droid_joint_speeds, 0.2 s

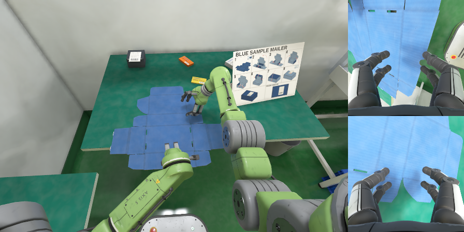R joints 3 26 51 12 60 -101 10, 662 -110 59, 12 47 -87, 94 23 26, 70, tips 18 -43 147, 18 43 147, -18 43 146, -18 -43 146. L joints -50 -55 85 72 9 -102 87, 383 -14 53, 48 3 -88, -87 -10 -48, 70, tips 18 43 147, 18 -43 146, -18 -43 146, -18 43 147. Torso joints 685. Base. Camera 107 -4 723, 60 -3 -80, -5 -100 0

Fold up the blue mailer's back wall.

[0.00, 0.01, -0.04, -0.04, 0.10, 0.15, 0.16, 0.44, 0.000, 0.000, 0.000, 0.000, 0.000, 0.000, 0.000, 0.000, 0.000, 0.000, 0.000, 0.000, -0.21, 0.04, 0.01, -0.06, 0.01, -0.06, -0.05, 0.45, 0.000, 0.000, 0.000, 0.000, 0.000, 0.000, 0.000, 0.000, 0.000, 0.000, 0.000, 0.000, 0.000, 0.000, 0.000, 0.00]
